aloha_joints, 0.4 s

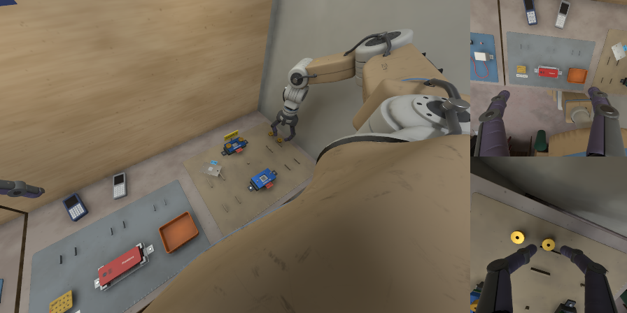R joints 89 72 -120 80 -60 4 -92, 311 -567 38, 0 0 -100, -98 -20 0, 38, tips 0 -28 146, 0 27 147. L joints 138 22 -109 101 -83 42 -106, 358 198 373, 0 0 -100, 0 -100 0, 126, tips 0 75 146, 0 -74 147. Torso joints 569. Base. Head -42 54. Camera 71 -51 606, 43 -39 -82, -67 -75 0
[2.401, 0.389, -1.895, 1.761, -1.457, 0.739, -1.852, 1.00, 0.000, 0.075, 0.146, 0.000, -0.074, 0.147, 1.560, 1.263, -2.088, 1.400, -1.043, 0.076, -1.613, 0.30, 0.000, -0.028, 0.146, 0.000, 0.027, 0.147, 0.569, 0.000, 0.000, 0.000, -0.730, 0.951]

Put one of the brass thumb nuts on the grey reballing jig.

[2.401, 0.389, -1.895, 1.761, -1.457, 0.739, -1.852, 1.00, 0.000, 0.075, 0.146, 0.000, -0.074, 0.147, 1.514, 1.242, -2.093, 1.373, -0.994, 0.083, -1.612, 0.30, 0.000, -0.028, 0.146, 0.000, 0.027, 0.147, 0.569, 0.000, 0.000, 0.000, -0.728, 0.950]
